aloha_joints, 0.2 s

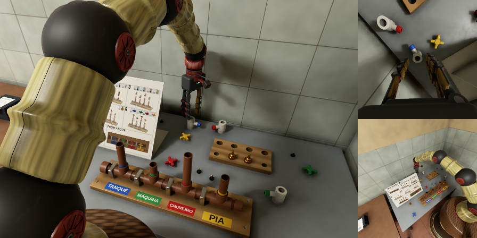R joints 21 49 21 56 0 54 -57, 738 -266 87, -1 0 -100, -60 80 0, 52. Torso joints 264. Base. Camera -118 -166 638, 82 -4 -57, -4 -100 2
[0.360, 0.855, 0.365, 0.982, -0.002, 0.939, -0.997, 0.39, 0.264, 0.000, 0.000, 0.000]

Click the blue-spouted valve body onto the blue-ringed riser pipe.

[0.360, 0.868, 0.368, 0.976, -0.001, 0.930, -0.996, 0.34, 0.264, 0.000, 0.000, 0.000]
